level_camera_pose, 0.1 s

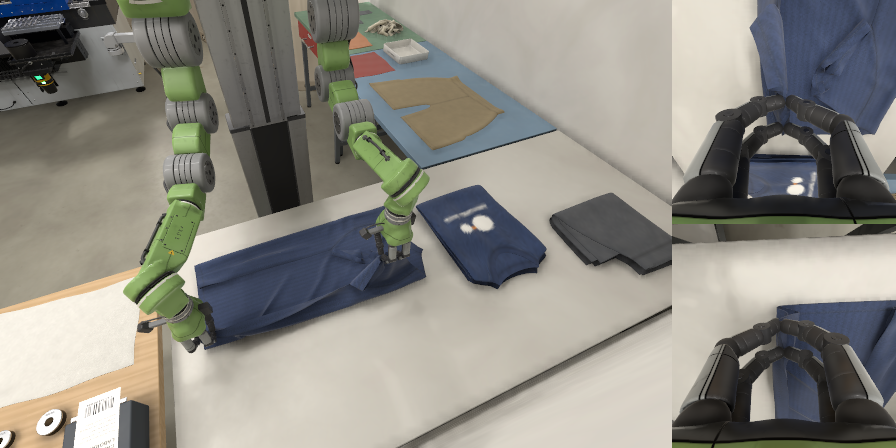R -328 741 254, 0 100 1, -36 -1 93, 0, tips 19 -8 145, 18 3 142, -18 6 144, -18 -7 144. L 133 668 441, 0 100 0, -36 0 93, 0, tips 18 8 144, 18 -7 144, -18 -8 144, -18 7 144. Base. Camera 817, -1 78 63, 100 1 0
R418685314500600501464499593000t500500500i500500500m500500500r500500500 L533667360500600500464500593000t500500500i500500500m500500500r500500500 B500500500

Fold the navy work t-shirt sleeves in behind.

R419685310500600500464500593000t500525485i500471479m500467477r500533477 L535667357500600500464501593000t500477486i500532479m500534477r500467478 B486500500
